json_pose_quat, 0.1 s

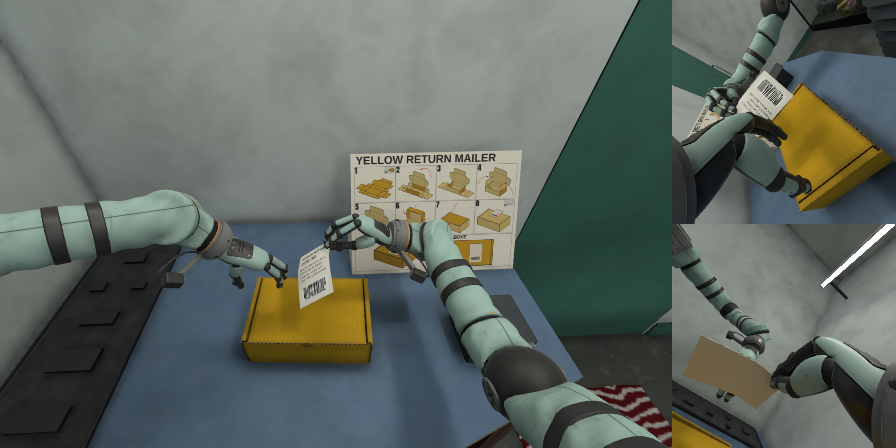R 550 12 1011, -14 90 -42, 9 43 90, 0, tips 14 36 104, 18 43 105, 4 44 105. L 503 144 956, 14 0 -99, -8 100 -1, 59, tips 13 -4 105, 17 -75 105, 3 -76 106. Base. Head 0 35. Camera 128 1 1418, 76 0 -65, 0 -100 0
{"right": {"position": [0.550, 0.012, 1.011], "rotation": [0.082, -0.001, -0.842, -0.532], "gripper": 0.000, "thumb": [0.014, 0.036, 0.104], "index": [0.018, 0.043, 0.105], "middle": [0.004, 0.044, 0.105]}, "left": {"position": [0.503, 0.144, 0.956], "rotation": [0.072, -0.040, 0.997, -0.002], "gripper": 0.059, "thumb": [0.013, -0.004, 0.105], "index": [0.017, -0.075, 0.105], "middle": [0.003, -0.076, 0.106]}, "base": [0.000, 0.000, 0.000], "head": [0.002, 0.612]}

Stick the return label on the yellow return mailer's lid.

{"right": {"position": [0.550, 0.012, 0.993], "rotation": [0.082, -0.001, -0.842, -0.533], "thumb": [0.018, 0.059, 0.093], "index": [0.016, 0.025, 0.095], "middle": [0.004, 0.037, 0.101]}, "left": {"position": [0.503, 0.144, 0.957], "rotation": [0.071, -0.039, 0.997, -0.001]}}
